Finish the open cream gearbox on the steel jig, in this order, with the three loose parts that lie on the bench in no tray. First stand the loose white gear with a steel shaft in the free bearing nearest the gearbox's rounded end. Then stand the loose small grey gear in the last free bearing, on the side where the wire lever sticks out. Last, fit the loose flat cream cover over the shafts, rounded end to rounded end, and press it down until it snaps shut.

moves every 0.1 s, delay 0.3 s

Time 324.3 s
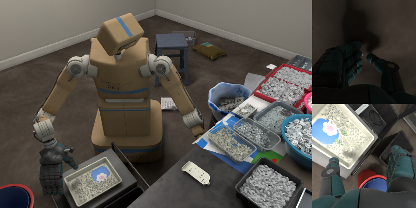C539 R392759425522591466476471407156t500404681i543593684m514593684r486593684l457593684e344739511 L583855450495600497418494443014t500522680i543482684m514482684r486482684l457482684e558744516

Lt500499500
hold
Lt500500501
Lt500499500i500501500m500501500r500501500l500501500
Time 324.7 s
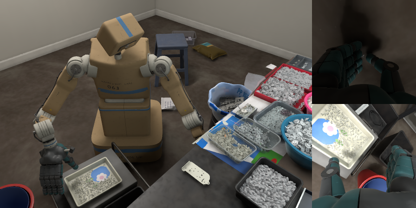C539 R392759425522591466476471407156t500404681i543593684m514593684r486593684l457593684e344739511 L583857450495600497418494443010t500520680i543484684m514484684r486484684l457484684e557743513

Lt500499500
hold
hold
L499498501t500499500
hold
L499498501
L499497502
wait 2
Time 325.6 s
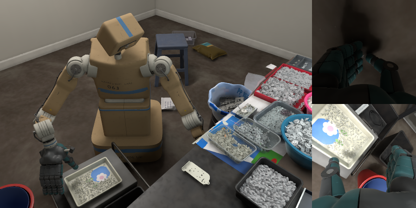C539 R392759425522591466476471407156t500404681i543593684m514593684r486593684l457593684e344739511 L583858450495600497418494443008t500519680i543485684m514485684r486485684l457485684e557743513

hold
Ll500499500
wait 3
L500498501
hold
Li500499500m500499500r500499500
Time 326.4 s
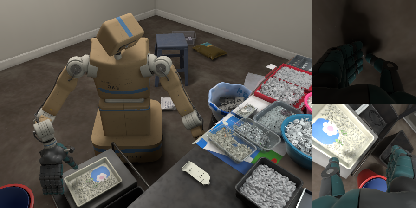C539 R392759425522591466476471407156t500404681i543593684m514593684r486593684l457593684e344739511 L583858450495600497418494443008t500519680i543485684m514485684r486485684l457485684e557743513

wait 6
Li500498501m500498501r500498501
Lt500495500i500504500m500504500r500504500l500504500
hold
Li500505500m500505500r500505500l500505500
Lt500495500i500505500m500505500r500505500l500505500
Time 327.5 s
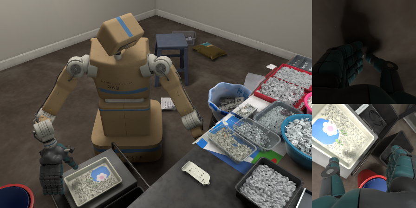C539 R392759425522591466476471407156t500404681i543593684m514593684r486593684l457593684e344739511 L583858450495600497418494443008t500519680i543485683m514485683r486485683l457485683e556743513

Lt500499500i500499500m500499500r500499500l500499500
Lt500497499i500501500m500501500r500501500l500501500
Lt500496499i500501500m500501500r500501500l500501500
hold
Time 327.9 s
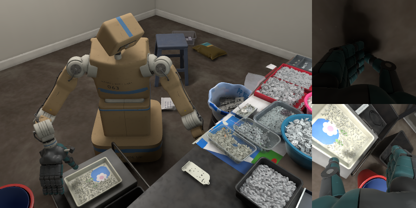C539 R392759425522591466476471407156t500404681i543593684m514593684r486593684l457593684e344739511 L583858450495600497418494443000t500514680i543490683m514490683r486490683l457490683e557743513

hold
Li500502499m500502499r500502499l500502499
hold
L499497502
L499495502i500501500m500501500r500501500l500501500
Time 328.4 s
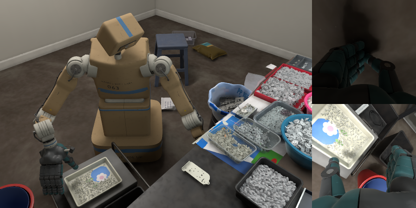C539 R392759425522591466476471407156t500404681i543593684m514593684r486593684l457593684e344739511 L583858450495600497418494443000t500511679i543491683m514491683r486491683l457491683e556743513

L500493503
L500492505
L499492507t500499500
L499494508
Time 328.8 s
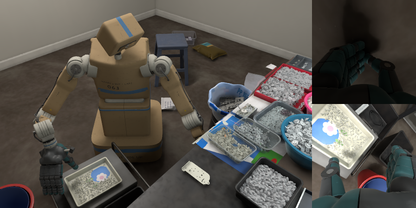C539 R392759425522591466476471407156t500404681i543593684m514593684r486593684l457593684e344739511 L583858450495600497418494443000t500510680i543491683m514491683r486491683l457491683e557743514

L500495507
L500496507
L500497506
L500499503
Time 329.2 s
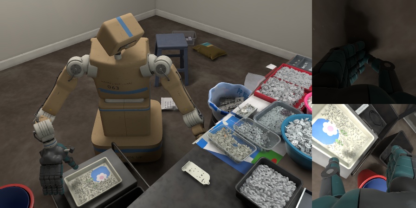C539 R392759425522591466476471407156t500404681i543593684m514593684r486593684l457593684e344739511 L583856452495600496418494443000t500511680i543492683m514491683r486491683l457492683e559745520

L500500500
L499501500
hold
hold
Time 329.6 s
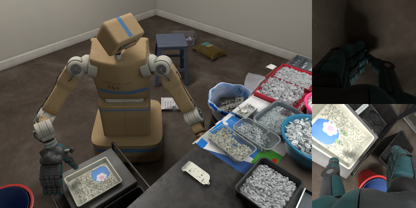C539 R392759425522591466476471407156t500404681i543593684m514593684r486593684l457593684e344739511 L583856454495600497418494443000t500511680i543491683m514491683r486491683l457492683e560745523

hold
L500498501
hold
hold
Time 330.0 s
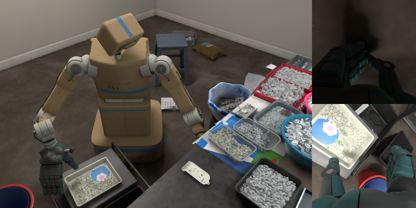C539 R392759425522591466476471407156t500404681i543593684m514593684r486593684l457593684e344739511 L583856454495600496418494443000t500511680i543491683m514491683r486491683l457492683e559745522

L499493501
L499488502
L500484507
L500483513
L500488510
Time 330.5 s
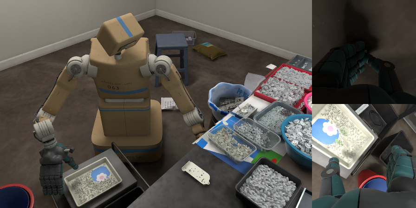C539 R392759425522591466476471407156t500404681i543593684m514593684r486593684l457593684e344739511 L583856454495600497418494443000t500511680i543491683m514491683r486491683l457492683e560745522

hold
hold
hold
hold
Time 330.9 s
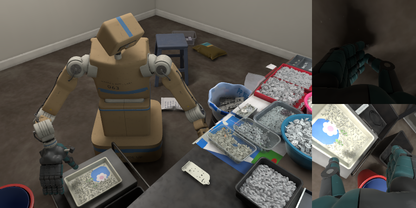C539 R392759425522591466476471407156t500404681i543593684m514593684r486593684l457593684e344739511 L583851458496600497418494443000t500511680i543492683m514492683r486492683l457492683e564746531

L501500493500501500500
L502503485500502500500t500502500i500498500m500498500r500498500l500498500
L502504482499503499500t500509500i500492500m500492500r500492500l500492500
L501504486500503499500t500513500i500488500m500491499r500491499l500488500
